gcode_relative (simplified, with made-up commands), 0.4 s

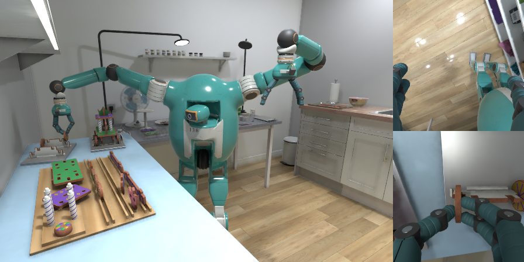R 58 -751 103, -1 2 -100, 34 -94 -2, 4, tips 0 -11 145, 12 10 146, -12 9 147. L 316 314 299, 0 0 -100, 0 -100 0, 126, tips 0 75 145, 12 -74 147, -12 -74 147. Base. Camera 1250 3 414, -97 -3 -25, -3 100 0

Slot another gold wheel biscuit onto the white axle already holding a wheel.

T1 G91 G1 X-0.5 Y0.4 Z-14.4 A-0.2 B-0.2 C0.0 S0.0
